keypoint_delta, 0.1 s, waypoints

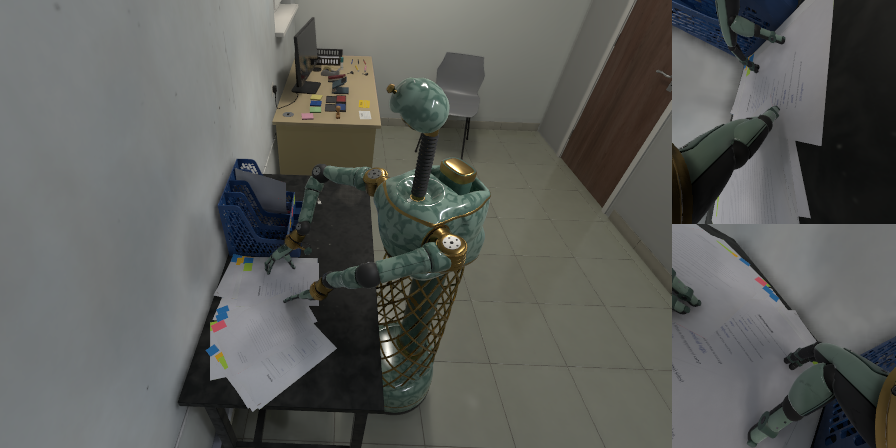R -189 1090 972, 0 100 -9, -96 -3 -28, 81, tips 12 -11 103, 18 89 104, 4 89 105. L -77 1102 780, -4 95 -31, 86 -13 -49, 27, tips 46 -87 62, 21 -122 80, 3 -130 84. Camera 1102, 2 66 75, 100 -2 0

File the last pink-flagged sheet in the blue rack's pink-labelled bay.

R500500501496500496504500499t501500500i500499501m499501500 L550500500496500501504500498i503501499m503503504
